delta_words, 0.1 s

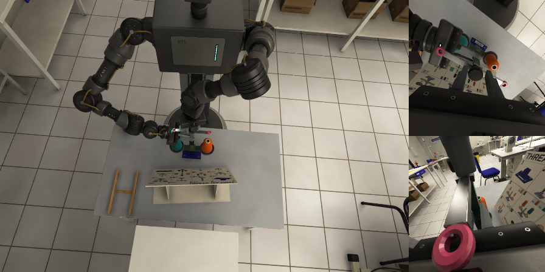R -9 1156 492, 96 28 -6, -6 0 -100, 15. L -6 1063 494, 0 100 0, 97 0 24, 39. Base. Camera 1388, 4 92 40, 100 -5 0

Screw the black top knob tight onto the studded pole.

R right 0 tipaway 0 close 15 L right 0 ccw 29 B500500500
